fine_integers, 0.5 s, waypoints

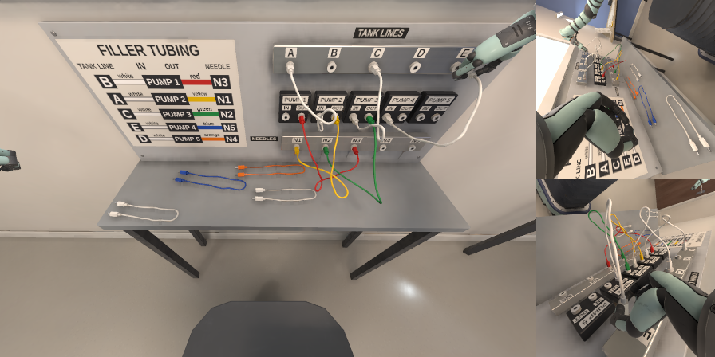R 581 -454 1207, 51 -29 -81, 0 94 -34, 4, tips 18 27 90, 15 49 92, 5 37 52. L 344 442 1149, 45 12 -88, -25 97 0, 0, tips 15 -30 90, 16 -48 92, 6 -37 63. Base. Head 0 43. Camera 137 0 1370, 64 0 -76, 0 -100 0
58072,-45447,120738,-1283,25673,-4555,357,1781,2691,9043,1525,4871,9158,547,3745,5244,34428,44186,114925,-3396,26368,880,0,1469,-3009,9046,1562,-4826,9208,550,-3662,6289,0,0,0,2,7494

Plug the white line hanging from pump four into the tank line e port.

59275,-44931,121238,-1280,25681,-4571,0,1772,3876,8441,1716,3845,8553,545,3747,5236,34480,44256,114880,-3397,26373,880,0,1461,-3069,9092,1560,-4836,9214,546,-3593,6240,1,12,-1,3,7492
